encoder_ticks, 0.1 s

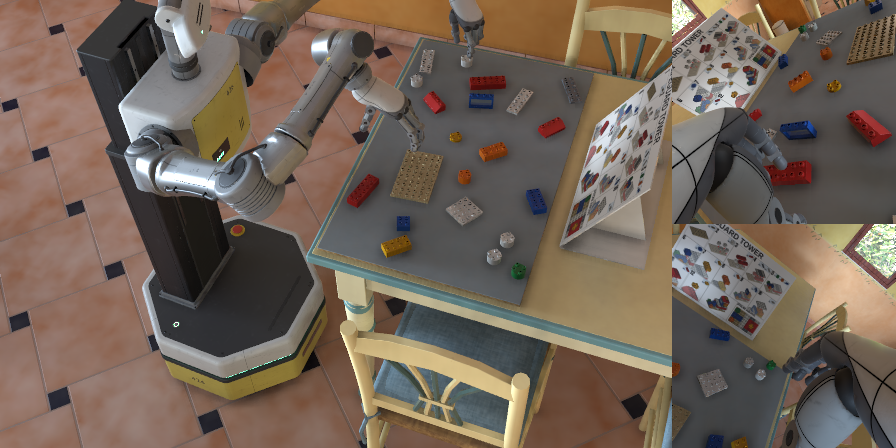R joints 109 45 -60 93 -99 99 -109, 562 -1 325, 0 0 -100, 100 0 0, 104, tips 9 -10 133, 25 112 135, 7 113 135, -11 113 131. L joints 9 82 12 101 102 -77 -24, 536 561 109, 0 -1 -100, -79 61 -1, 32, tips 13 -17 134, 17 -84 136, 7 -47 80, -10 -44 71. Torso joints 561. Base. Camera 1070 -1174 1608, -31 55 -78, 91 41 -7
3292,2560,1363,3111,917,3175,803,104,9,-10,133,25,112,135,7,113,135,-11,113,131,2152,2986,2181,3198,3205,1171,1779,32,13,-17,134,17,-84,136,7,-47,80,-10,-44,71,561,0,0,2048

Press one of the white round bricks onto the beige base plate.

3292,2561,1363,3112,917,3175,803,104,9,-10,133,25,112,135,7,113,135,-11,113,131,2179,2964,2162,3110,3235,1121,1628,30,13,-19,134,17,-81,136,7,-47,80,-10,-44,71,561,0,0,2048
